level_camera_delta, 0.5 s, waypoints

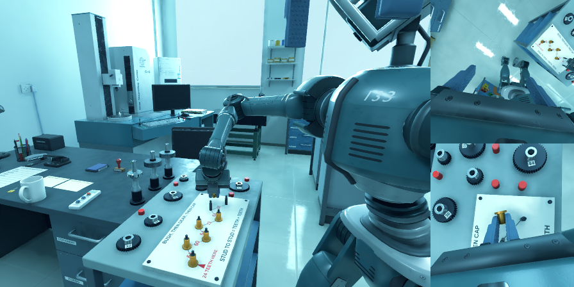R -5 393 767, 3 84 54, 100 -2 -2, 15. L 92 -46 203, 0 100 0, -15 0 99, 110. Base. Camera 445, 0 26 97, 100 0 0

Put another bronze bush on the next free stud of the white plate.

R496494503474480481485 L500500500 B500500500
